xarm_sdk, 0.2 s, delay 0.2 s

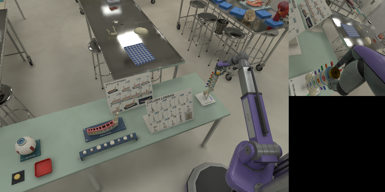R 508 -503 361, 0 -1 -100, 100 6 0, 13, tips 15 25 122, 15 69 123, 6 36 87, -9 32 78, -18 32 70. Base. Camera 402 798 1390, 34 -55 -76, -83 -56 3
arm.set_servo_cartesian([508.5, -503.0, 360.5, -179.8, 0.4, 93.7])
arm.set_gripper_position(117)
arm.move_thumb(15.2, 24.8, 121.7)
arm.move_index(15.2, 68.9, 122.9)
arm.move_middle(6.2, 36.5, 86.6)
arm.move_ring(-8.6, 31.5, 78.4)
arm.move_little(-18.2, 32.2, 70.3)
base.move(0.0, 0.0, 0.0)

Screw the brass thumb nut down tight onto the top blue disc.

arm.set_servo_cartesian([508.8, -502.8, 360.0, -179.9, 0.0, 61.2])
arm.set_gripper_position(73)
arm.move_thumb(15.6, 32.3, 120.1)
arm.move_index(15.6, 61.8, 121.9)
arm.move_middle(6.1, 36.4, 86.7)
arm.move_ring(-8.7, 31.1, 77.1)
arm.move_little(-17.6, 32.2, 70.0)
base.move(-0.1, -0.1, 0.0)
